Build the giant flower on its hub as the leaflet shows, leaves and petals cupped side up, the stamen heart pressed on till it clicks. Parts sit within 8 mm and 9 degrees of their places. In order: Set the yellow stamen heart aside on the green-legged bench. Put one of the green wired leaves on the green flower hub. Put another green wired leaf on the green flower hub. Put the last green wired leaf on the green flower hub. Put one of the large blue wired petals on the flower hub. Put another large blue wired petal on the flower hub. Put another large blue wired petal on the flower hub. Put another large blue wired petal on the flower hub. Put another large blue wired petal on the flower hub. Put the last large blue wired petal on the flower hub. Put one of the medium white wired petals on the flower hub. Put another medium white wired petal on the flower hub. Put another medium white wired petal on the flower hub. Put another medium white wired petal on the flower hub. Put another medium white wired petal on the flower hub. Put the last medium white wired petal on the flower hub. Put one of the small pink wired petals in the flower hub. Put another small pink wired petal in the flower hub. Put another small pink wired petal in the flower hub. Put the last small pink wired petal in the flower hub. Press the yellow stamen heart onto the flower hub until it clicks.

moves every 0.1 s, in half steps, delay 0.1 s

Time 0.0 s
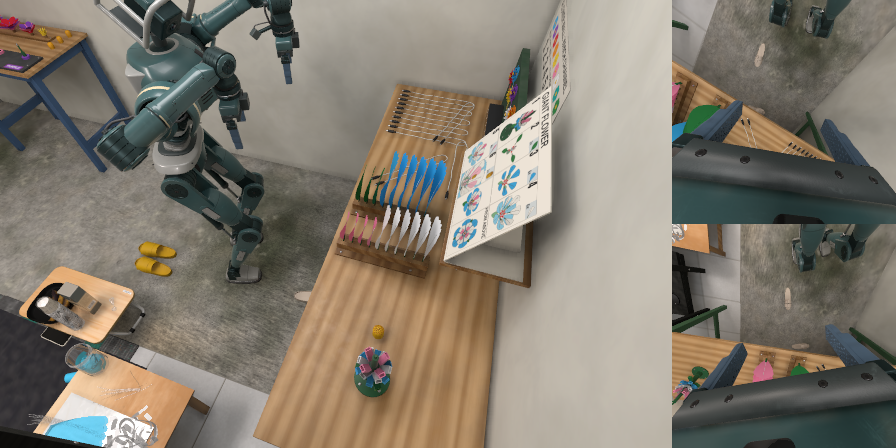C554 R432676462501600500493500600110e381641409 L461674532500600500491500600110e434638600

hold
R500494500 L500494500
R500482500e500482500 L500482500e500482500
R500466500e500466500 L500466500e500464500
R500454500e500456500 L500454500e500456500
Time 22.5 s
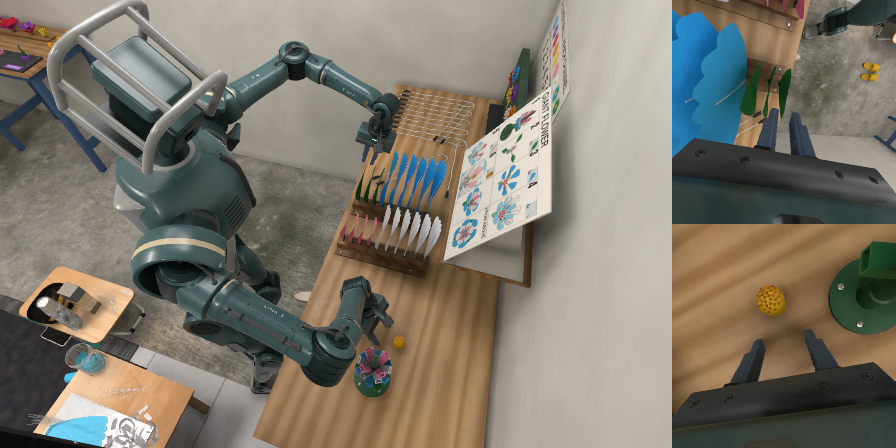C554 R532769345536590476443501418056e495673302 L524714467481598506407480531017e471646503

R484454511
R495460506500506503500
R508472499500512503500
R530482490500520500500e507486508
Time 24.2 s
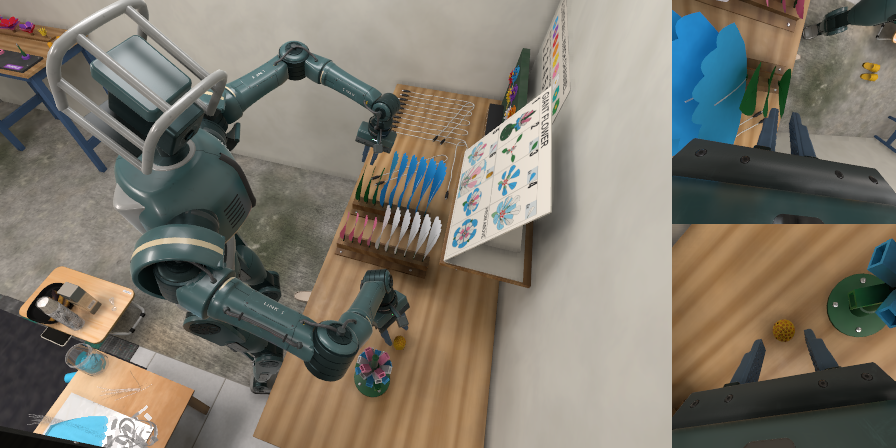C554 R542763341528590468424501435056e497672305 L524714467481598506407480531017e471646503

R510534490
R509528492
R506520492
R504512495
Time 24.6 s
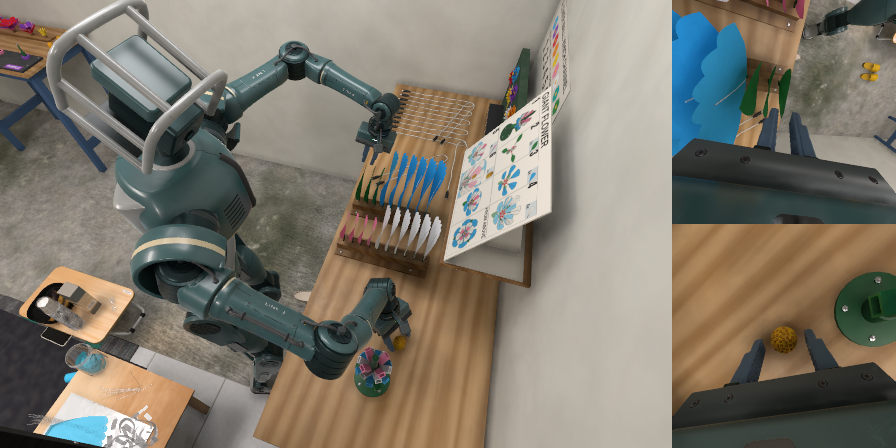C554 R544770338528590468424500435056e496676306 L524714467481598506407480531017e471646503

R501506498
hold
hold
R500500500500500500460
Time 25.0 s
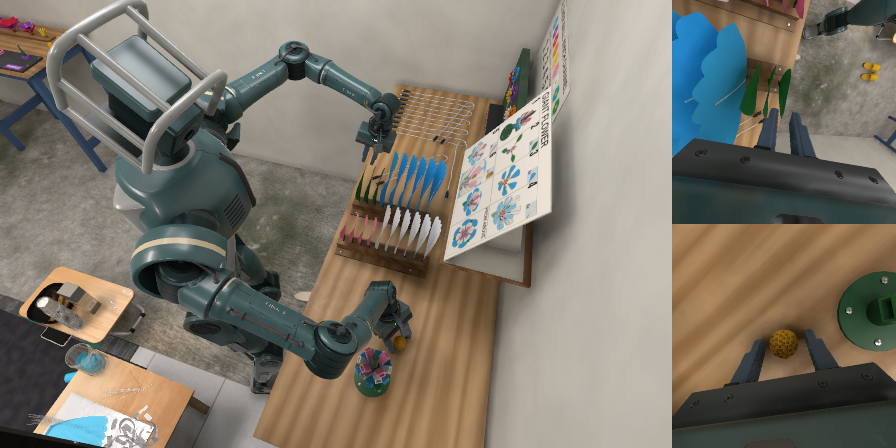C554 R544771338528590468424501435056e496676306 L524714467481598506407480531017e471646503

R500500500500500500460
R500500500500500500460
R500500500500500500460
R500500500500500500465
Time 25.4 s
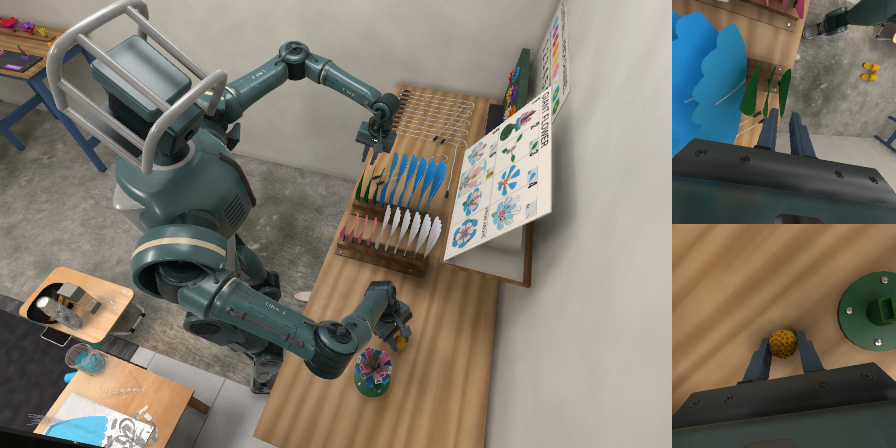C554 R544771338528590468424501435033e496676306 L524714467481598506407480531017e471646503

hold
R500498500
R500488500
R500474500
R499466502e505474491
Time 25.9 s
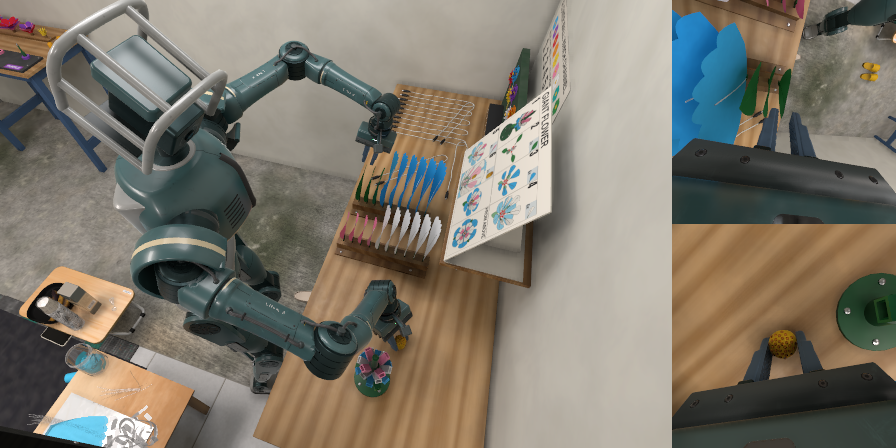C554 R544769338528590468424501435033e496675305 L524714467481598506407480531017e471646503

R495464506499496502500
R485476523499488502500
R473492542499478502500
R459506567499466502500
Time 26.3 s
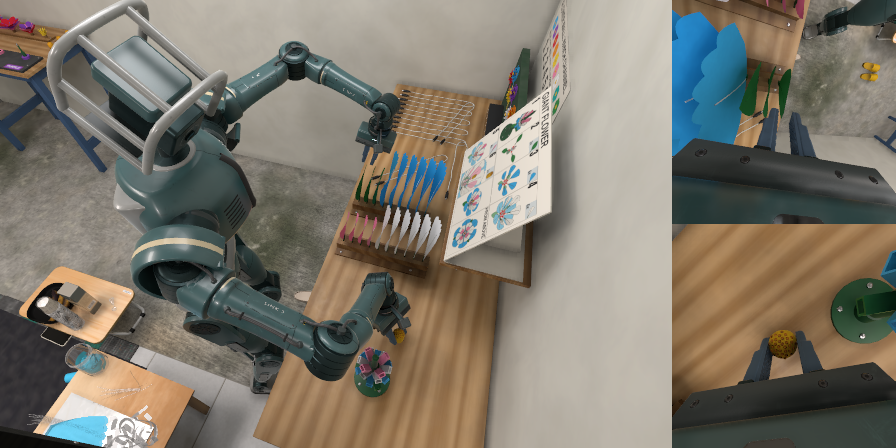C554 R541763343530590470430500428033e497671305 L524714467481598506407480531017e471646503

R446512587502456501500
R435512601502448501500e512510540 L499500502
R429510609502444501500e515508552
R427504611500444500500e513512558
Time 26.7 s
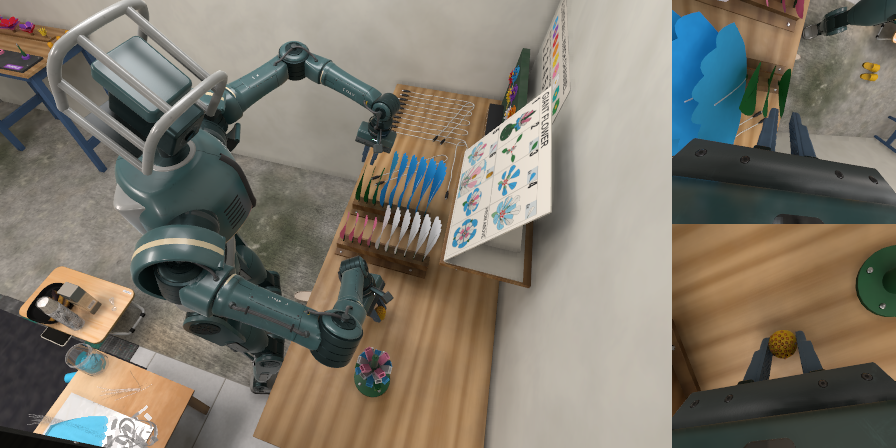C554 R528766365539591483462499407033e500673314 L524714467481598506407480531017e471646503

R425500611500444500500e512510560
R427494605503446500500e509508560
R431490596503450500500e507504556
R443494577501460498500e504504551
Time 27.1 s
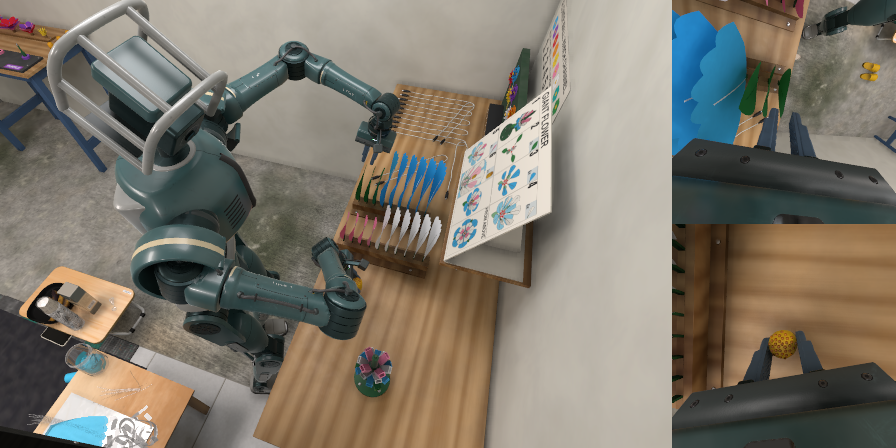C554 R512765388543590501502500400033e502675327 L524714467481598506407480531017e471646503

R459502557501470498500
R476516535502482501500
R489528514502492501500
R496530505
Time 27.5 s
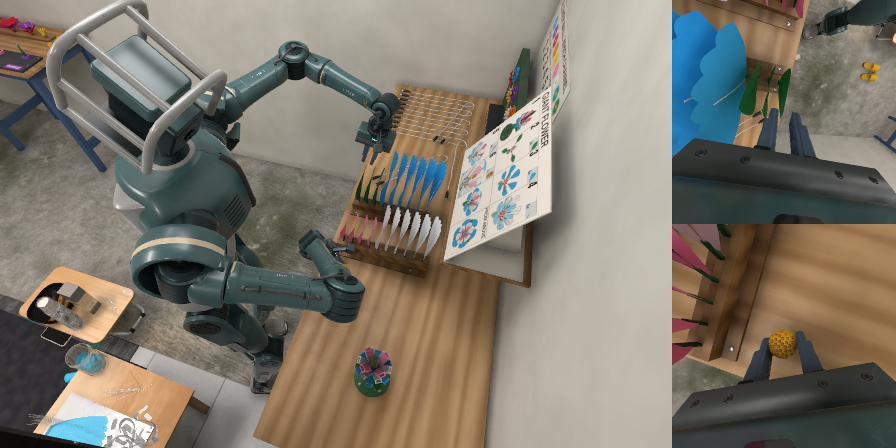C554 R506768397542590508518500402033e502678333 L524714467481598506407480531017e471646503

R499526502
R500514500500500500500
hold
hold
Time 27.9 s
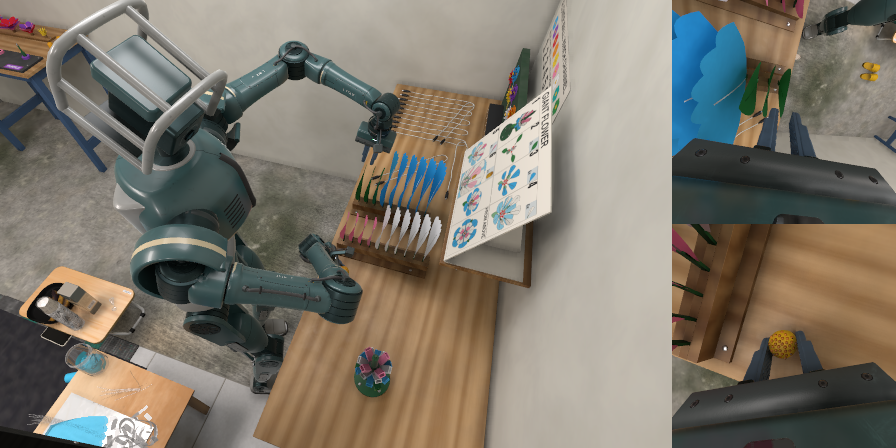C554 R506772397542590508518500402033e501681334 L524714467481598506407480531017e471646503

R500500500
L500502500
L500510500503498500500
L497520500
L494528501
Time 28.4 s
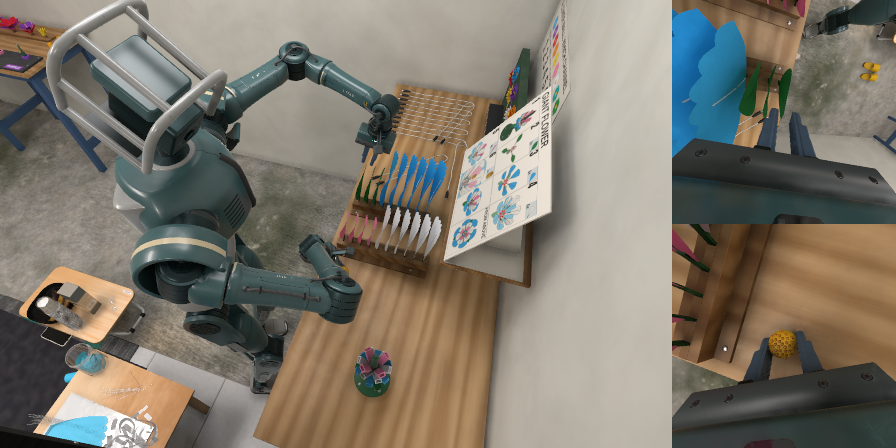C554 R506772397542590508518500402033e501681334 L524716467481598507407480530017e471647503

L495532504
L495528504
R500500500500500500515 L496524502501500498483
L497514500
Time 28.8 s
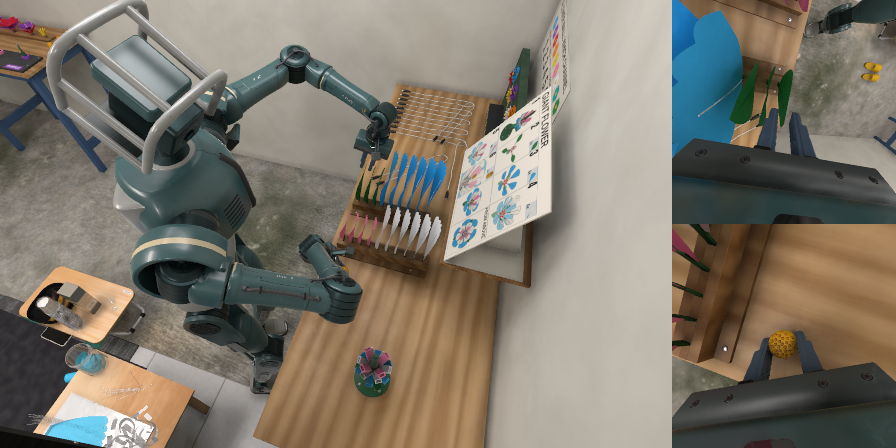C554 R506772397542590508518500402036e501681334 L522723468481598507407480530012e471649503

hold
hold
L500498500
R498494499 L500490500
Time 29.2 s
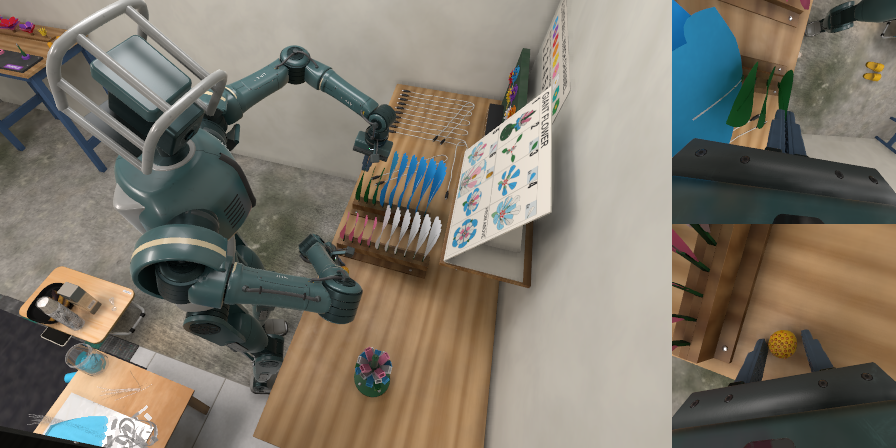C554 R506772397542590508518500402048e501681334 L522723468481598507407480530001e471649503

R496488499 L497480500498500499500
R491482498 L494470501498500496500
R490478497 L493466502
R490476497e507482500 L493464500498500499500
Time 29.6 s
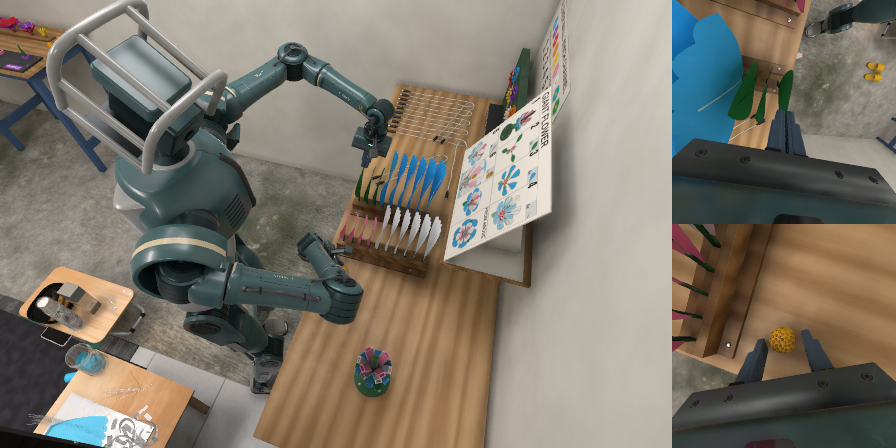C554 R504768397542590508518500402048e501679333 L521717468483598506406482530001e469647505

R488472499 L492462494497496500500e492476504
R485464496498498499500 L488462476493488510500e501480496
R485456493496498499472 L484460455488480519500
R492444491492494501500 L482460431484472528500
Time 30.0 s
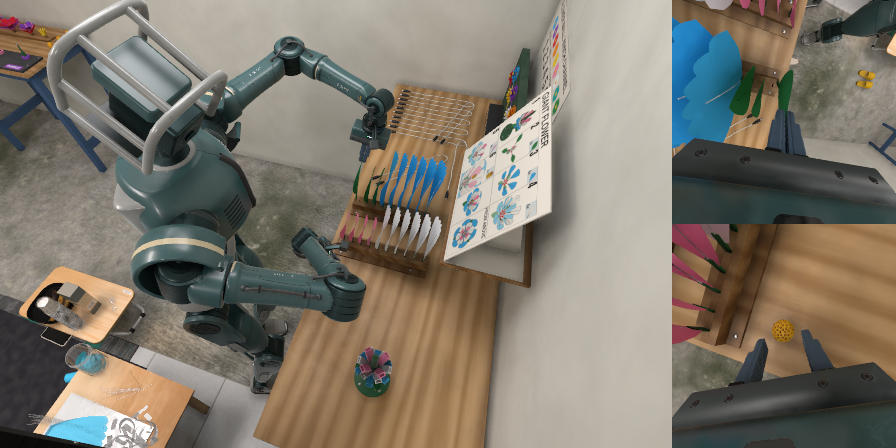C554 R501760396543590507519499402043e503674333 L519709463476597500406477523001e469644504

R497432490486490502500 L482458415480466533500
R502422491483486499500 L484460412479464534500
R503418492483484499500e510430507 L486462416480466535500
R508422499483482499500e506432512 L494466420483466532500
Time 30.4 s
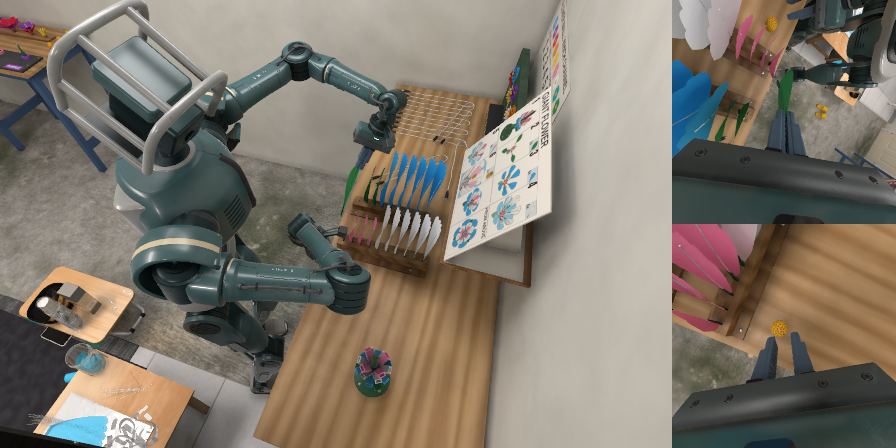C554 R501743394542591501529488405020e505661333 L515700444455586477411455504001e476645497

R512430504484482498500e505440514 L506472424485466526500
R513436510486484499500e499448514 L521490430492468517500
R512442514486484499500e499456514 L533506434498470509500
R511458511488486499500e499462512 L536516434500472503500
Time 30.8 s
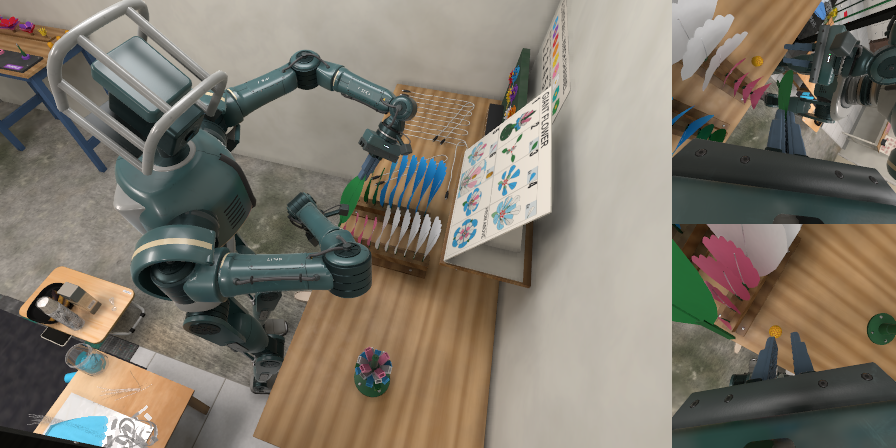C554 R503728397543590496541477412020e506649336 L519697428451578460420442486001e481647490

R512474507493490500500e497474510 L533520434500476500500
R511492506e498492506 L520514447497484500500
R509504502497498500500e500502503 L508506466496490502500
R506506499 L501502486
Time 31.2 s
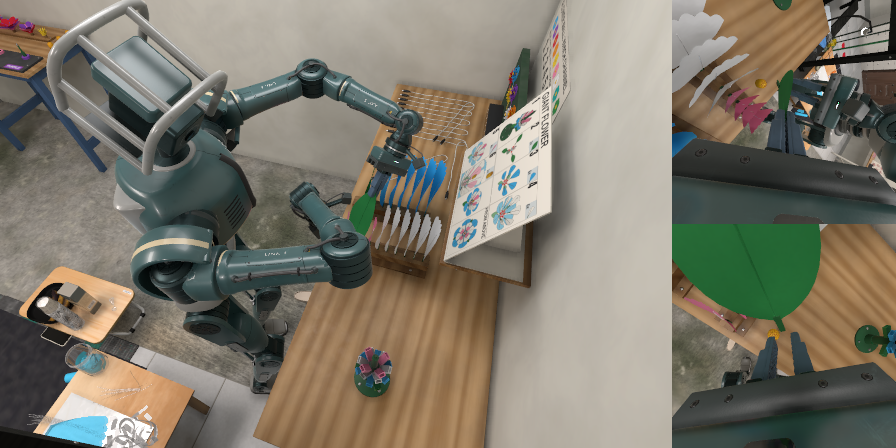C554 R505726398543590495545474415020e505646337 L523700417456576453423441476001e485649484

hold
L500500500
hold
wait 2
R510506500498500499500
